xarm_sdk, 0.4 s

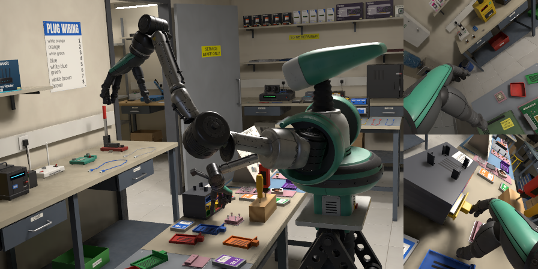R 530 -379 65, 17 -1 -99, -7 -100 0, 80, tips 15 -1 124, 24 94 125, 6 94 125, -10 40 66, -21 39 59. L 483 331 624, 0 0 -100, -100 1 0, 96, tips 15 12 123, 21 -106 124, 4 -106 125, -13 -107 122, -28 -104 102. Base. Camera -270 1522 763, 40 -90 -18, -91 -40 -6
right.set_servo_cartesian([530.3, -378.7, 65.1, 179.9, -9.6, -4.0])
right.set_gripper_position(708)
right.move_thumb(14.6, -0.7, 124.4)
right.move_index(23.5, 94.4, 125.4)
right.move_middle(6.4, 94.1, 125.1)
right.move_ring(-9.8, 40.2, 66.0)
right.move_little(-21.4, 39.2, 59.3)
left.set_servo_cartesian([482.5, 331.1, 624.1, 180.0, -0.3, -90.5])
left.set_gripper_position(850)
left.move_thumb(15.1, 12.0, 123.1)
left.move_index(21.1, -105.7, 124.2)
left.move_middle(4.0, -106.2, 125.3)
left.move_ring(-12.5, -106.9, 121.6)
left.move_little(-28.1, -104.4, 102.2)
base.move(0.0, 0.0, 0.0)

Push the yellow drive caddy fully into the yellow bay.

right.set_servo_cartesian([542.4, -379.4, 65.5, 179.9, -9.9, -3.8])
right.set_gripper_position(706)
right.move_thumb(14.6, -1.4, 124.4)
right.move_index(23.9, 94.6, 125.3)
right.move_middle(6.4, 94.3, 125.1)
right.move_ring(-9.9, 40.4, 65.3)
right.move_little(-21.4, 39.5, 59.4)
left.set_servo_cartesian([482.0, 330.8, 624.3, 180.0, -0.3, -90.5])
base.move(0.0, 0.1, 0.0)
